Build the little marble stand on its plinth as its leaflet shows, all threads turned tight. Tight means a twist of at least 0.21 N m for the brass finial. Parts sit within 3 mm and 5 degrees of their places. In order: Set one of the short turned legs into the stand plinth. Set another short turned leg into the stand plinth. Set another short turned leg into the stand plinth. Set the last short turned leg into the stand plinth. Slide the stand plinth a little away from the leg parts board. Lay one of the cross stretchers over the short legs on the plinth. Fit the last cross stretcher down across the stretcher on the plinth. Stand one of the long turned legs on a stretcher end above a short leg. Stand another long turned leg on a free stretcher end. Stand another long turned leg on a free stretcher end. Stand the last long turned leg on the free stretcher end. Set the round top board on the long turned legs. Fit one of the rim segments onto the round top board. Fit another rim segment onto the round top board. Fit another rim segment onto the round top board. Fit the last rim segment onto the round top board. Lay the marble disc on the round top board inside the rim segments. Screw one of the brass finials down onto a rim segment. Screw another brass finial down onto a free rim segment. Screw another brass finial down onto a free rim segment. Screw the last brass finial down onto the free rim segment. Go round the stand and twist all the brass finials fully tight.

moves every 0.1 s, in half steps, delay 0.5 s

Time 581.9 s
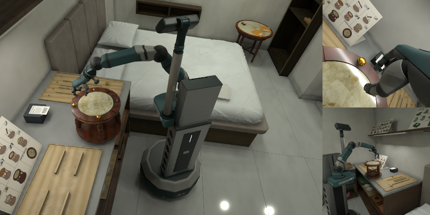C545 R406742513502600500402501482025t515520624i516576625m506544574e519676538

R516522619502520500500
R518532615502520500500
R517542611502518500500
R517554607502518500500
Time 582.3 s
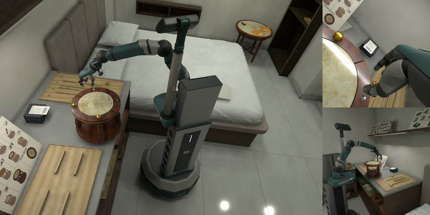C545 R409744537501600499400501497026t515519625i515575625m506544574e524672546

R514564603500518500500
R513570599500518502500
R515574595500516502500
R515574593502516500500
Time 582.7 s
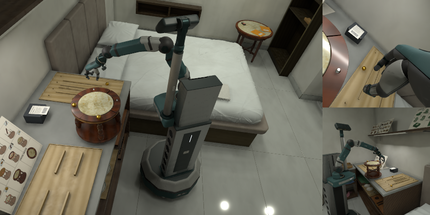C545 R412750560501600499401501511026t515519625i515575625m506544574e525671552

R515574593502516500500
R515576593502516500500
R517576593500516502500
R515574593500516502500
